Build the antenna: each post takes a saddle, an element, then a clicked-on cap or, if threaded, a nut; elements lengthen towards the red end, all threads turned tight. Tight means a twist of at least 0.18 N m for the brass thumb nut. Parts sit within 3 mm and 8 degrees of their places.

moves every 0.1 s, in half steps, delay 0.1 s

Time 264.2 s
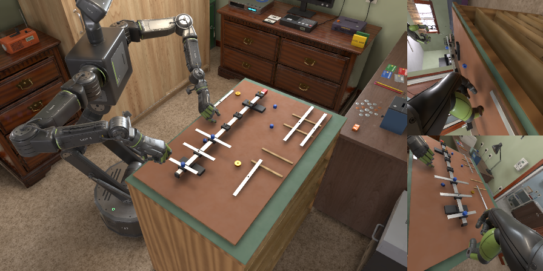C543 R452726455498600501599502513015t518526607i517568607m506543574r490540566l479539560e355679440 L510755552572565474540493591019t515476624i515429626m506457574r490459566l478461560e471682648

L498468498500482500500
L497478496498464502500e504504489
L497488496497452505500
L499494494496444503500
L499496494496442503500
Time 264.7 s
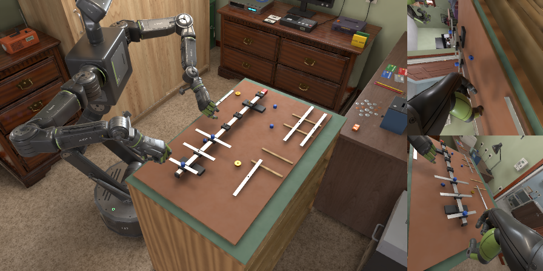C543 R452726455498600501599502513015t518526607i517568607m506543574r490540566l479539560e355679440 L510751551575566499506494600019t515476624i515429626m506457574r490459566l478461560e472684644

L501496494496442503500
L501496494496440503500e510520433
L501496496496440503500
L501496496496442501500
L504498497496440501500
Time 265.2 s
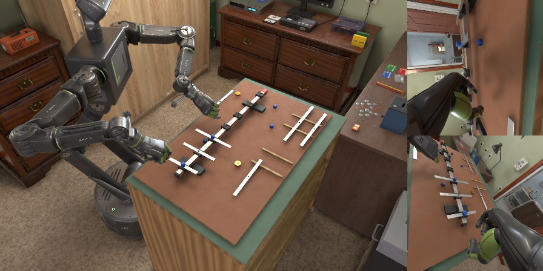C543 R452726455498600501599502513015t518526607i517568607m506543574r490540566l479539560e355679440 L510750551563569536452497588019t515476624i515429626m506457574r490459566l478461560e474691627

L504496497496440501500
L504496497496442501500e492518422
L502496498498450498500
L500496500498464498500
L500498502498480500500
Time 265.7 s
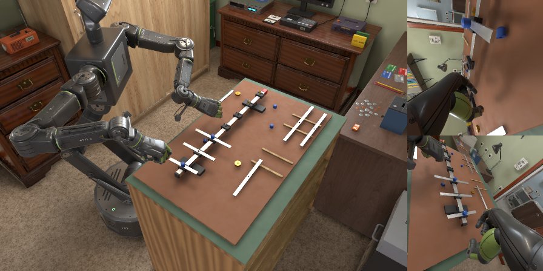C543 R452726455498600501599502513015t518526607i517568607m506543574r490540566l479539560e355679440 L511750550539571559417499555019t515476624i515429626m506457574r490459566l478461560e473697610

L500498502500492500500
hold
hold
hold
L498496500492500503500t500497499i500504499l501500499
L498494498481498510500t501493498i501508498m500500498r500500498l501499498
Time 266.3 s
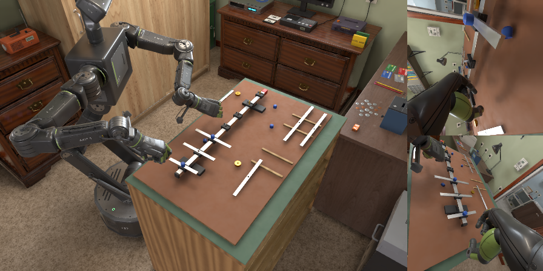C543 R452726455498600501599502513015t518526607i517568607m506543574r490540566l479539560e355679440 L511750550536571560415499552018t515476624i515430626m506457574r490459566l478461560e472697609

L495494497466496516500t500498500i500502500m499500500r500501500l500500499
L493494493453494523500t500496500i500504500m500500499r500500499l500500499e503512550
L493492493445492524500t500495499i500505499m500500497r500500497l500500497e502514555
L492492491442490525500t500503501i499497501m500500501r500500501l500500501
L490496492442490525500t500505501i499494501
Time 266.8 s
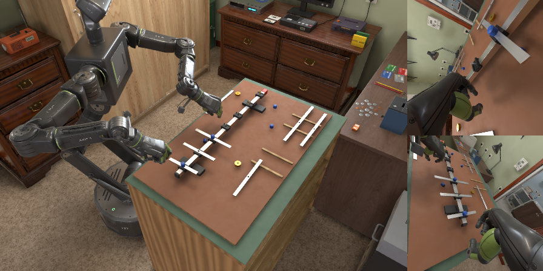C543 R453726455498600501599502513015t518526607i517568607m506543574r490540566l479539560e355679440 L509749547518594528412503546007t515469623i516437624m506457571r491460563l479461557e472701623

L493496493441490523500t500505501l500500502
L493496493440490519500l500500501
L491498494440488519500
L490500492440488519500e469550552
L490502490442488517500e464552545
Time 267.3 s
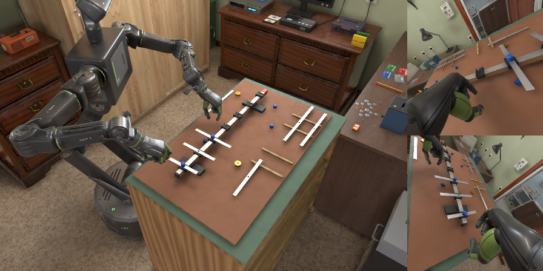C543 R452726455498600501599502513015t518526607i517568607m506543574r490540566l479539560e355679440 L506749542498596473406507534016t515474624i515431626m506457574r491460566l478461560e466714639

L487504486445486512500e461556532
L486508478453486509500
L484514470461488507500
L483516462468488504500
L485518460474486501500
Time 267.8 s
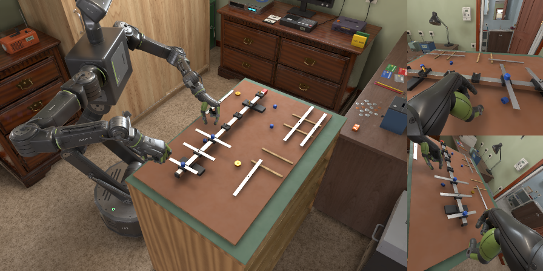C543 R452726455498600501599502513015t518526607i517568607m506543574r490540566l479539560e355679440 L502751533495575434402510518016t515474624i515431626m506457574r491460566l478461560e455730641

L485516464476486500500
L487512476482490501500
L491508485488494500500
L497502494
L498498500498498500500
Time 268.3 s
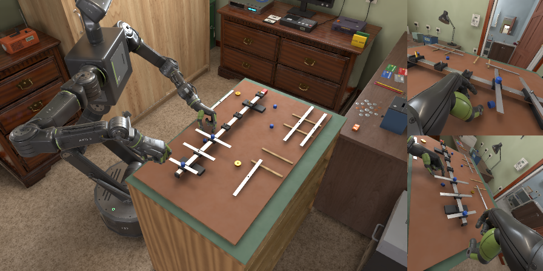C543 R452726455498600501599502513015t518526607i517568607m506543574r490540566l479539560e355679440 L500754525501562422401511507016t515474624i515431626m506457574r491460566l478461560e448739635

hold
L498498500
hold
L497500496
L494504491
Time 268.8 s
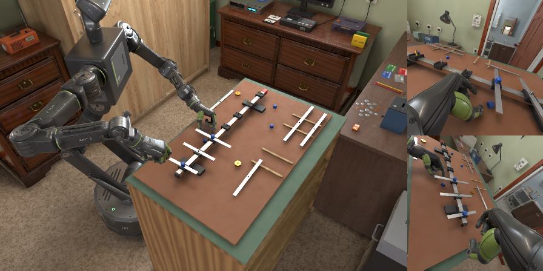C543 R452726455498600501599502513015t518526607i517568607m506543574r490540566l479539560e355679440 L500754524502562421401511506016t515474624i515431626m506457574r491460566l478461560e447740634

L491508483
L490510479
L488508478
L488508480
L490506481e501500482
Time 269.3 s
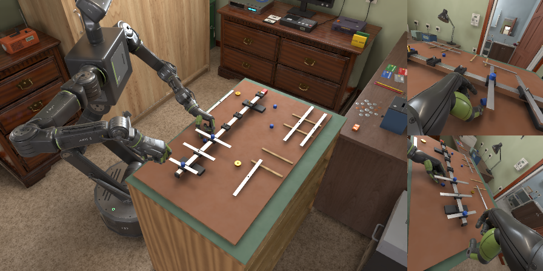C543 R452726455498600501599502513015t518526607i517568607m506543574r490540566l479539560e355679440 L497757518502562421401511506016t515474624i515431626m506457574r491460566l478461560e445742629

L491502483e501498484
L494500487e499502484
L494502491
hold
hold
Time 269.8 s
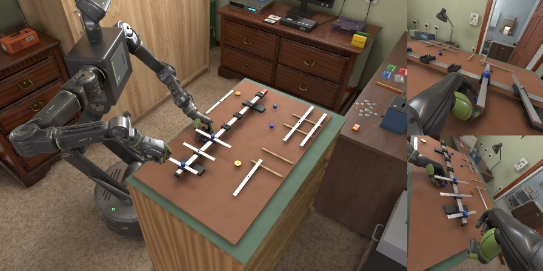C543 R452726455498600501599502513015t518526607i517568607m506543574r490540566l479539560e355679440 L496758515502562421401511506015t516473624i515431626m506457574r491460566l478461560e445742626

Lt499502501
hold
Lt499497501i500506500
Lt499496500
Lt499495500i500506500
Lt499494500i501506500
Lt499494500i501506500
Lt499494500i501506500
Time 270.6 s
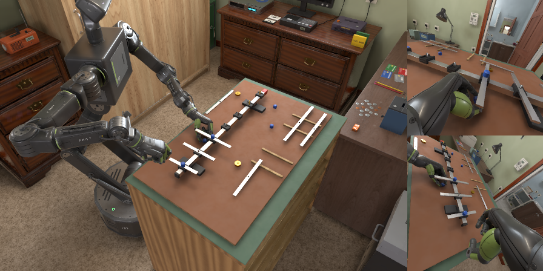C543 R452726455498600501599502513015t518526607i517568607m506543574r490540566l479539560e355679440 L496758515502562421401511507007t517469625i515439626m506457574r491460566l478461560e445742626

Lt498496499i500504499
Lt499492497i501508497m500500498r500500499l500500499
L500500502t499489496i501510496m500500497r500500497l501500497
Lm500500497
Lt499488497i502510497m500500497r500500497l501499497
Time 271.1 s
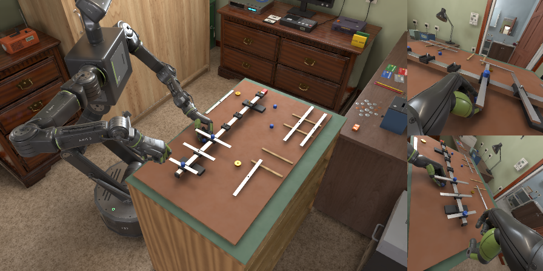C543 R452726455498600501599502513015t518526607i517568607m506543574r490540566l479539560e355679440 L496758515502562421401511506004t517468625i516441626m506456572r491460564l479461558e445742626

Lm500500497r499500497l501499497
Lm500500497
Lm500500497r500500497l500500498
L501498506
L502496510m500500497r500499497l500500498
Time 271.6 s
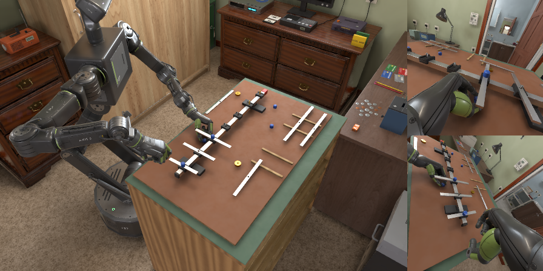C543 R452726455498600501599502513015t518526607i517568607m506543574r490540566l479539560e355679440 L496758515502562422401511507004t517467625i516440626m506456568r490460560l479460554e446742626

L506492519
L510490531t500492498i501508498m500500497l500499498
L513488540500502500500t501494498i501507498m500499499r499498500l500499500
L517486546500506498500i500507498m500500501r500499501l500500501
L522490553500514498500m500500503r500500502l500500502
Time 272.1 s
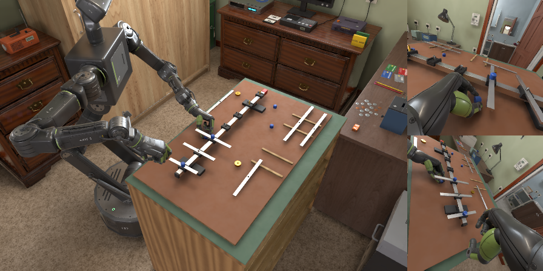C543 R452726455498600501599502513015t518526607i517568607m506543574r490540566l479539560e355679440 L499756522501562422401511507005t516467625i516440626m506456564r490458558l479459552e447740634

L525494558500522500500
L530494562500526502500e550420572
L529494560500528502500e557400565
L526494552500526500500
L517496540498522500500
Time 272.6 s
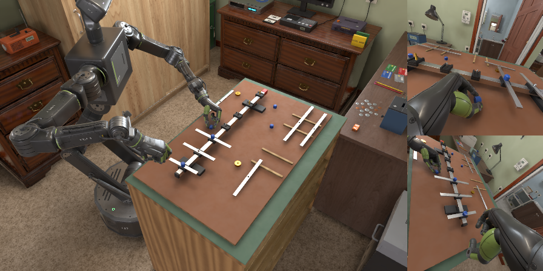C543 R453726455498600501599502513015t518526607i517568607m506543574r490540566l479539560e355679440 L506755538484562423405510529005t516468625i515440626m506456567r490459559l478459554e460719651

L512498532498518500500
L508504523500512500500r500500501
L510510519502506500500m500500501l501501501
L504514513
L501510508
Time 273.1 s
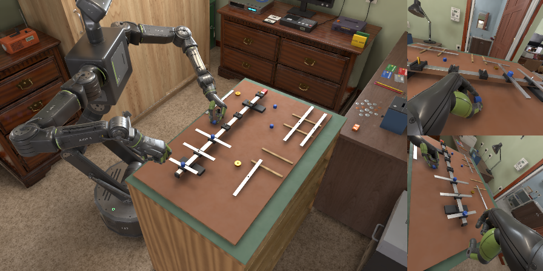C543 R452726455498600501599502513015t518526607i517568607m506543574r490540566l479539560e355679440 L509757545475562426409511540005t516468625i515440626m506456568r490459560l479460554e469697650

L496506503
hold
hold
hold
hold
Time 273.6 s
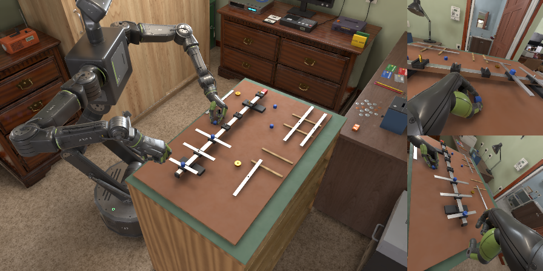C543 R452726455498600501599502513015t518526607i517568607m506543574r490540566l479539560e355679440 L509758545475562426409510540005t516468625i515440626m506456568r490459560l479460555e469696650

L496500501
hold
hold
Lt501495499i501506498
Lt500498500i500502500
Lt500501500i500499500
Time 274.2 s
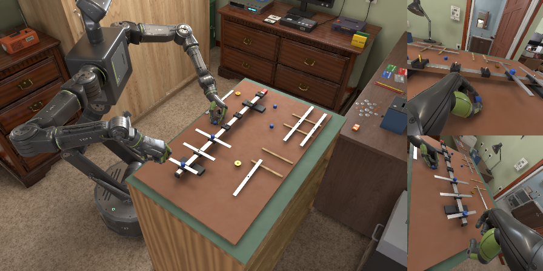C543 R452726455498600501599502513015t518526607i517568607m506543574r490540566l479539560e355679440 L509758545475562426409510540005t517467625i515440626m506456568r490459560l479460555e469697650

Lt500503500i500497500
Lt500505500i500496500
Lt499511500i500489499m500500502r500500502l500500502
Lt498512499i500492499m500501504r500501503l500501503
Lt497511499i499496499r500501504l500501504
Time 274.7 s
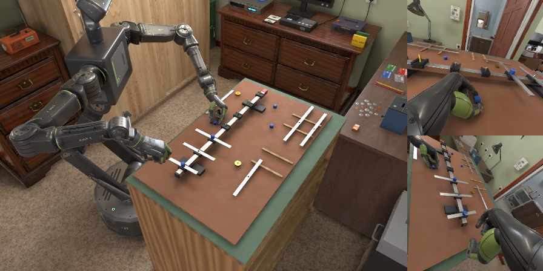C543 R452726455498600501599502513015t518526607i517568607m506543574r490540566l479539560e355679440 L509758545475562426409510540015t517473624i516432626m506456569r490459562l479460556e469697650

Lt497508500m500501503l500500503
Lt497506500i500501500m500500502r500500502l500500504
Lt496505500
L496494503t496505501m500499502r500500501
L496486503t496504501
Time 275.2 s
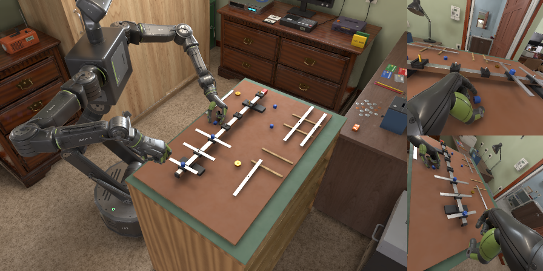C543 R452726455498600501599502513015t518526607i517568607m506543574r490540566l479539560e355679440 L509758545475562426409510540021t516479623i515430625m506457573r490460566l479461561e469697650

L496478499506500497500t497502501l500500499
L495470497515502493500t500496500e481542520
L496474499532500484500t502494500l500500498e485540509
L497480496547498477500e501514486
L499484492554496474500e518486464
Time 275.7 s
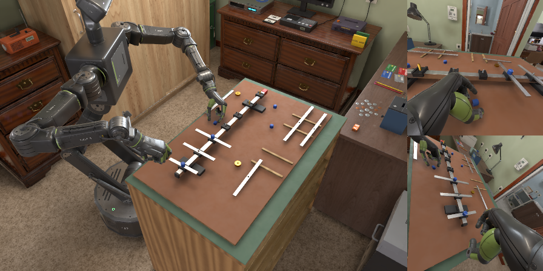C543 R452726455498600501599502513015t518526607i517568607m506543574r490540566l479539560e355679440 L508753545480576438410510542021t514479624i515430625m507456575r490460566l478461560e466703652

L496488491557498475500t501498500e527466448
L494490491557498475500e529458438
L494490491558496475500e529454424
L494492491559494477500e525452412
L494492491559494479500
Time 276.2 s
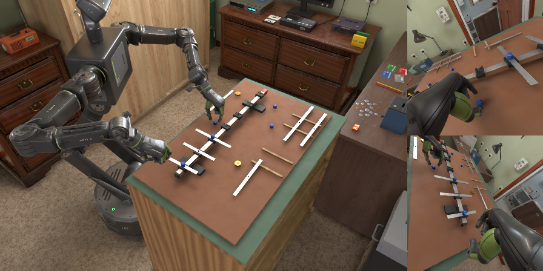C543 R452726455498600501599502513015t518526607i517568607m506543574r490540566l479539560e355679440 L508752543502599487411508545018t515476624i515430625m507456575r490460566l478461559e474692633

L494494491559494479500
L492496491559492479500
L494496491559492479500
L495496493555492480500e480504390
L495498495544492484500e477524419
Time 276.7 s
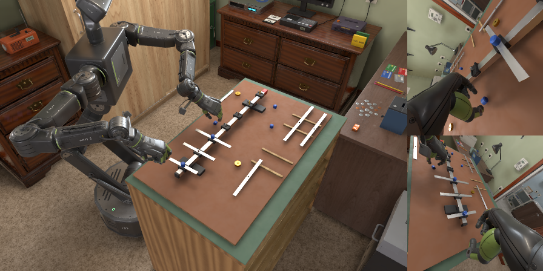C543 R452726455498600501599502513015t518526607i517568607m506543574r490540566l479539560e355679440 L509750543520588542409501541018t515476624i515430625m507456575r490460566l478461559e473687604

L496500499531494490500e480530447
L496498501515498495500
hold
hold
L498498502500500500500
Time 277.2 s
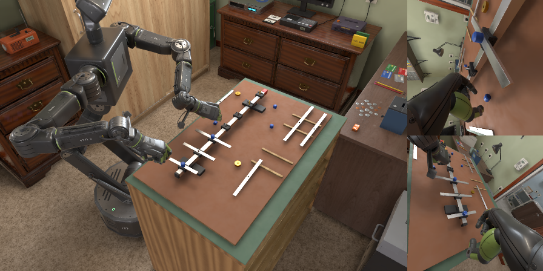C543 R452726455498600501599502513015t518526607i517568607m506543574r490540566l479539560e355679440 L508750542524577559408499538018t515476624i515430625m507456575r490460566l478461559e470690597

hold
L500504502
L501510504500498500500e495522497
L501518504e493530497
L503522506500498498500e493528497
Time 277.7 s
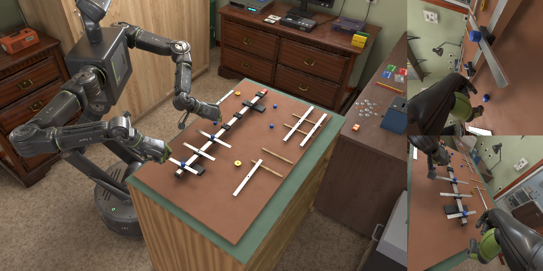C543 R452726455498600501599502513015t518526607i517568607m506543574r490540566l479539560e355679440 L508753543523577560407499537018t515476624i515430625m507456575r490460566l478461559e470694597

L501524504e493528495
L498522502e493526495
L498514502500500500500e493522495
L498510502e493520497
hold
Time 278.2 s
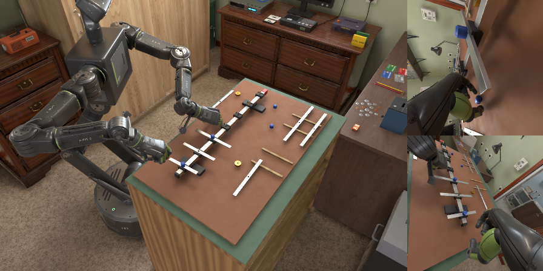C543 R452726455498600501599502513015t518526607i517568607m506543574r490540566l479539560e355679440 L509758543523576560407499537018t515476624i515430625m507456575r490460566l478461559e468699597

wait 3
L498498502
Lt500496500i500504500
Lt500495500
Li500505500
Lt500496500i500505500
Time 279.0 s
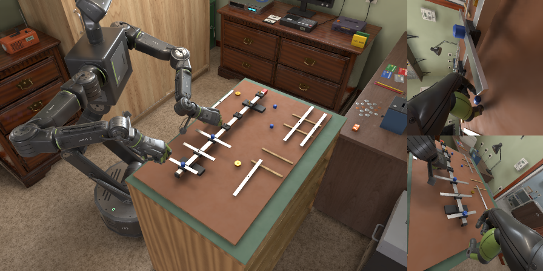C543 R452726455498600501599502513015t518526607i517568607m506543574r490540566l479539560e355679440 L509758543523576560407499537013t515473624i515433625m507456575r490460566l478461559e468701597

Lt500496500i500505500
Lt500496500i500505500
Lt500496500i500505500
Lt500499500i500501500
Lt501496498i501505498m500500499r500500499
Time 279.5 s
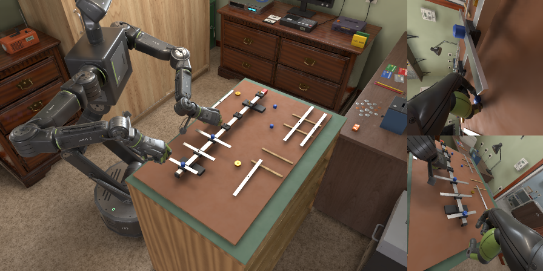C543 R452726455498600501599502513015t518526607i517568607m506543574r490540566l479539560e355679440 L509758543523576560407499537006t515469625i515439626m507456575r490460566l478461559e468701597

Lt501492497i502508497m500500497r500500497l501500497
Li501507498
Lt500492498i501507498m500500497r500500497
Lm500500497r500500497l501499497
Lm500500497
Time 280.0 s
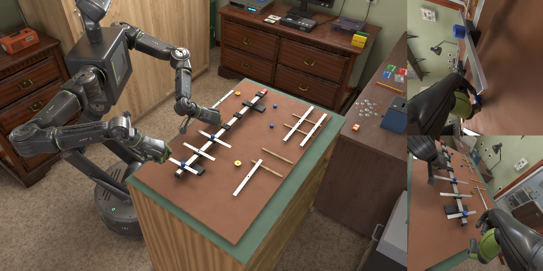C543 R452726455498600501599502513015t518526607i517568607m506543574r490540566l479539560e355679440 L509758543523576560407499537005t515467624i516440625m507456571r490460562l479461556e468701597

Li501508498m500500497r500500497
Lt501492498m500500497r500500497l500500498
Lm500500497l500500498
hold
Lm500500497r499499498l500499499
L501496504
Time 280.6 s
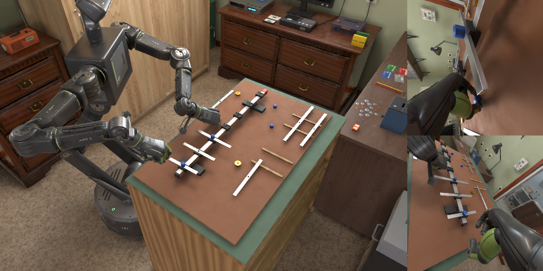C543 R452726455498600501599502513015t518526607i517568607m506543574r490540566l479539560e355679440 L509758543523576560407499537005t515467624i516440625m507456565r490460558l479460552e468701597

hold
L498498502m500499498r500498499l500499499
hold
L498496502
L498488502
L498482502496500501500e501506506
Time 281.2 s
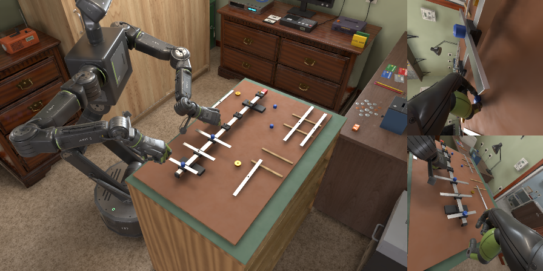C543 R452726455498600501599502513015t518526607i517568607m506543574r490540566l479539560e355679440 L509758543523576560407499537005t515467624i516440626m507455563r490458556l478458551e468701597

L499476504489500504500e504512524
L502476510476500511500
L506480513458500516500
L509486517447498520500
L508488519443500523500
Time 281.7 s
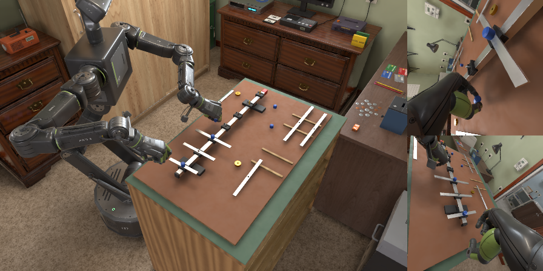C543 R452726455498600501599502513015t518526607i517568607m506543574r490540566l479539560e355679440 L510753544514593535407500537005t515467624i516440626m507455563r490458556l478458551e471704613

L507488517443500523500
L507490517443500523500e491526585
L507494517443500523500
L505498517443500523500
L503504518443500523500
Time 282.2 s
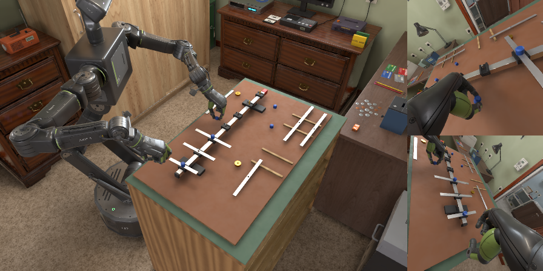C543 R452726455498600501599502513015t518526607i517568607m506543574r490540566l479539560e355679440 L511752546492598481407500537005t515467624i516440626m507455563r490458556l478458551e467712637

L504506520443500523500
L503506518443500523500
L503508518443500523500e464534545
L503508516449500520500
L502504510464500513500
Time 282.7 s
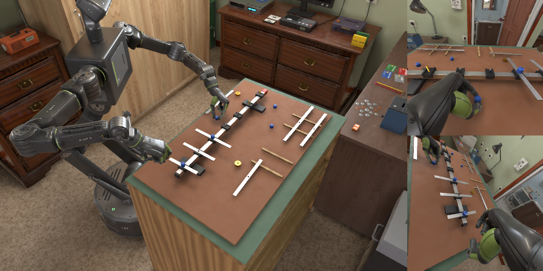C543 R452726455498600501599502513015t518526607i517568607m506543574r490540566l479539560e355679440 L512753548474572436407500537005t515467624i516440626m507455563r490458556l478458551e457722651

L499504506477500508500
hold
L498498502
hold
hold
L498500502
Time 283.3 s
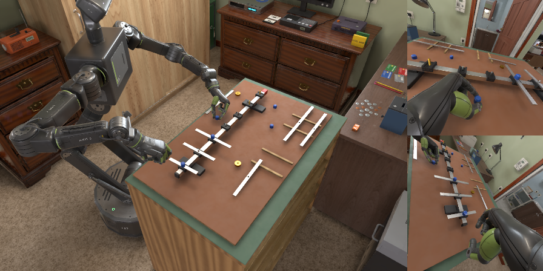C543 R452726455498600501599502513015t518526607i517568607m506543574r490540566l479539560e355679440 L512753549472564429407500537005t515467624i516440626m507455563r490458556l478458551e455725652

L498504502
L498510502
L498514500
L498516500t501493498i501509497
L498514502
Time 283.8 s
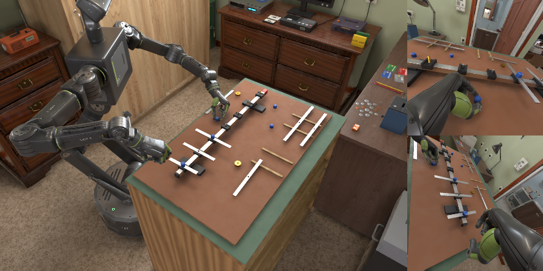C543 R452726455498600501599502513015t518526607i517568607m506543574r490540566l479539560e355679440 L512756549472564429407500537005t515467624i516440625m507455563r490458556l478458551e455726651

L498510502
L498506502
hold
hold
Lt501495499i501505498
Lt500498500i500502500
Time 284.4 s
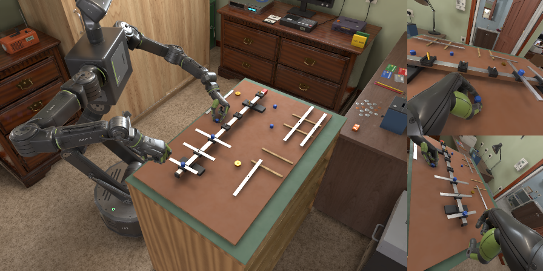C543 R452726455498600501599502513015t518526607i517568607m506543574r490540566l479539560e355679440 L512758549472564429407500537005t515468624i516441625m507455562r490458556l478458551e454727651

Lt500501500i500499500
Lt500503500i500497500
Lt500505500i500496500
Lt499508500i499491500m500501505r500500503l500500503
Li499494500m500501504r500501504l500502504
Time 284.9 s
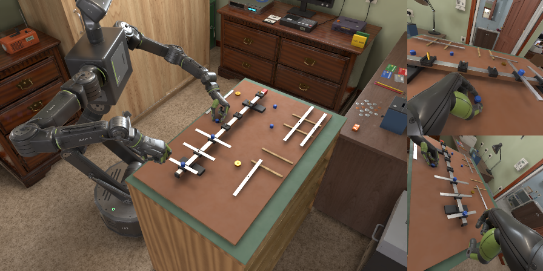C543 R452726455498600501599502513015t518526607i517568607m506543574r490540566l479539560e355679440 L512758549472565429407500537011t516472624i515436626m507455563r490458556l478458551e454727651

Lm500501507r500502507l501502508
L498498500m499500504l500501506
L498492500m499499504r500500503l500500507
L498486502t500499500m500500502r500500502l500500506
L500472502500500500500m500500502r500500502l500501503
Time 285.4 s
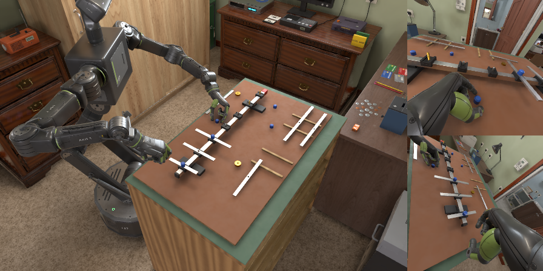C543 R452726455498600501599502513015t518526607i517568607m506543574r490540566l479539560e355679440 L512757549472565429407500537019t515477624i515431626m506456570r490459564l479461561e454726651

L500458502506502497500m500500502l500500499
L504452499517506493500m500500502
L508452499530506488500m500500502
L511450496541508482500m500500502l500500498
L513450494549510477500
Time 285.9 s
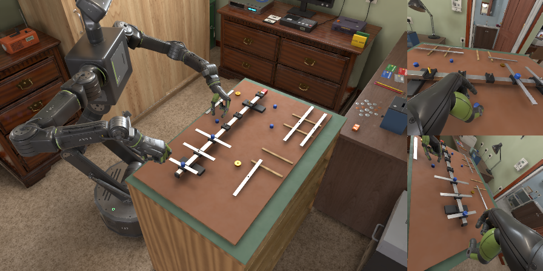C543 R452726455498600501599502513015t518526607i517568607m506543574r490540566l479539560e355679440 L513747549474577442408499540018t515476624i515431626m506456573r490459566l478461561e462716648

L511452494550512475500e545428459
L511454494550512473500e541428456
L511456496548510473500
L509460496544508476500
L508468499533506482500
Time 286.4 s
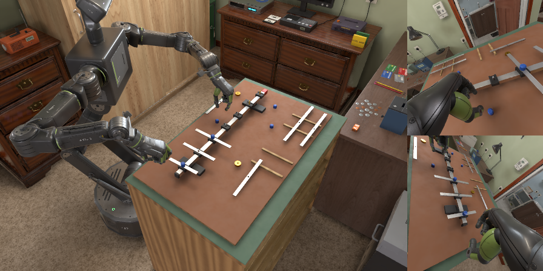C543 R452726455498600501599502513015t518526607i517568607m506543574r490540566l479539560e355679440 L518736549493599486413500549018t515476624i515431626m506456574r490459566l478461559e472698636

L504480499520506488500
L500490502509504492500
hold
L498498502500500500500
hold
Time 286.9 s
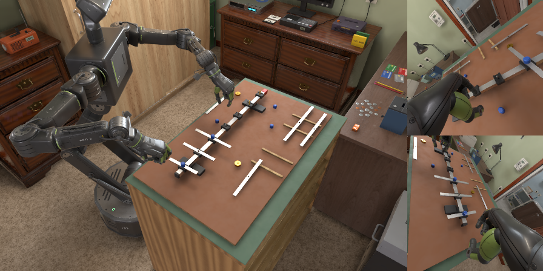C543 R452726455498600501599502513015t518526607i517568607m506543574r490540566l479539560e355679440 L520733549501600500415500552018t515476624i515431626m506456574r490459566l478461559e473695633

hold
hold
B501501494
B503502484
B506503472
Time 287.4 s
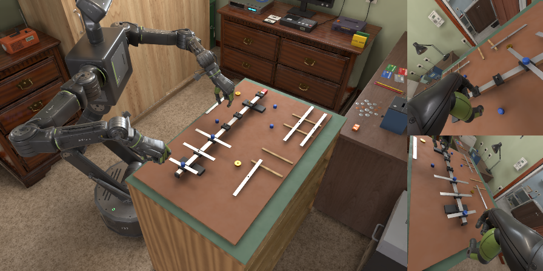C543 R450726454498600501599502511015t518526607i517568607m506543574r490540566l479539560e353679441 L519732546500600500416500554018t515476624i515431626m506456574r490459566l478461559e475695632

L498500502 B508504462
B510505453
B512506444
B513507437
B514508431
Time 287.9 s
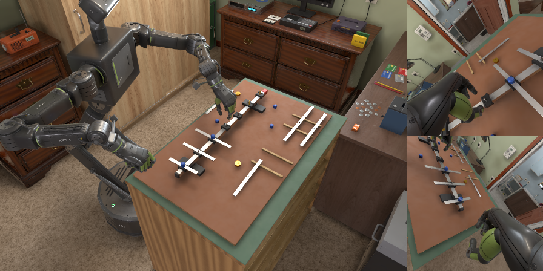C543 R433726444498600501600502492015t518526607i517568607m506543574r490540566l479539560e335679450 L519733521500600500428500569018t515476624i515431626m506456574r490459566l478461559e491695614

B515508427
B516508423
B516508422
B516508424
B515507426
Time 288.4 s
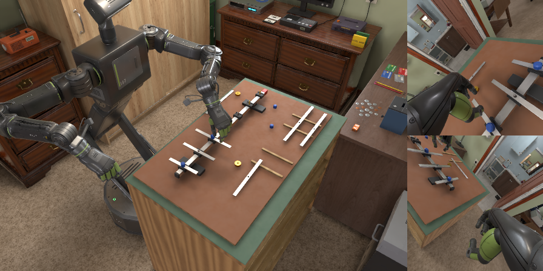C543 R404726437499600502593502463015t518526607i517568607m506543574r490540566l479539560e311679471 L508733486500600500451500587018t515476624i515431626m506456574r490459566l478461559e509695582

B514507431
B513507435
B512506442
B510505451
B508505460
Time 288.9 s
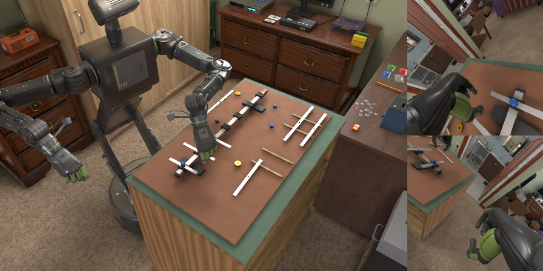C543 R379726437499600502582502443015t518526607i517568607m506543574r490540566l479539560e297679492 L492733460500600500472500596018t515476624i515431626m506456574r490459566l478461559e515695554

B506504470
B504502481
B502501492
hold
hold
